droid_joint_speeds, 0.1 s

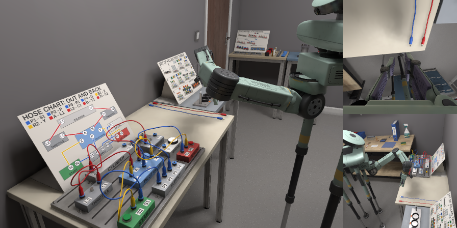R joints -18 106 80 107 -127 -95 117, 511 -284 138, -32 1 -95, -48 -87 15, 24. Torso joints 607. Base. Camera 743 890 579, 0 -92 -40, -100 1 -3

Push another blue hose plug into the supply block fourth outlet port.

[0.50, -0.28, 0.42, -0.35, -0.05, 0.09, 0.04, 0.80, -0.005, 0.000, 0.000, 0.00]
